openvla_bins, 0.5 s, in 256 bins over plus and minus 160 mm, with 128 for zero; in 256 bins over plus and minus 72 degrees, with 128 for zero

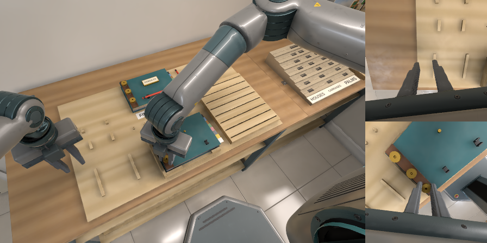R -52 120 649, -6 53 85, 92 36 -17, 21. L -316 122 580, -6 53 84, 80 -48 36, 33. Base. Camera 695, 6 -53 -84

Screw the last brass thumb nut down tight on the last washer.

128 128 128 122 184 219 23 128 128 128 128 128 128 65 128 128 128
